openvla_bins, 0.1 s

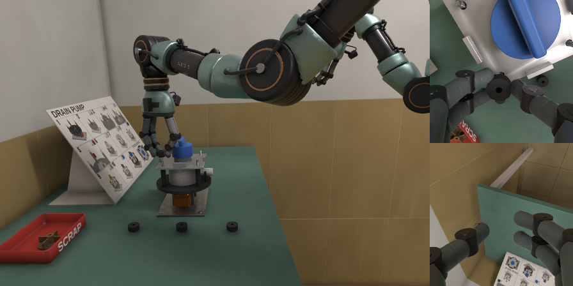R 352 -227 1007, -34 73 59, 5 64 -76, 24, tips 0 -21 145, 12 20 146, -12 20 146. L -131 18 714, 3 97 24, 85 10 -52, 16, tips 0 17 145, 12 -16 147, -12 -17 146. Base. Camera 349, -3 -97 -24

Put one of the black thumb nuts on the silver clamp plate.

128 128 128 128 128 128 48 128 128 128 128 128 128 128 128 128 129 130 129 128 128 128 2 128 128 128 128 128 128 128 128 128 128 128 128
